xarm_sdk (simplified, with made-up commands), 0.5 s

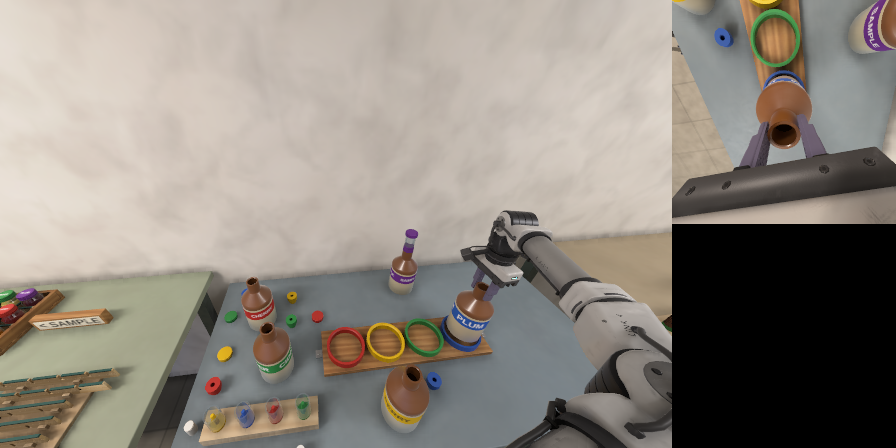R 636 -489 975, 0 0 -100, 100 5 0, 37. Base. Head -8 33. Camera 260 -13 1485, 83 -12 -54, -14 -99 0
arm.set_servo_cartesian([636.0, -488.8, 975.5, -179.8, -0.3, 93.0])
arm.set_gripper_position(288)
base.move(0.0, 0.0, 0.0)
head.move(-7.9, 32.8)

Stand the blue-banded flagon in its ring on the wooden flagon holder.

arm.set_servo_cartesian([635.5, -485.7, 956.5, -179.9, -0.2, 93.0])
arm.set_gripper_position(217)
base.move(-0.2, 0.2, 0.0)
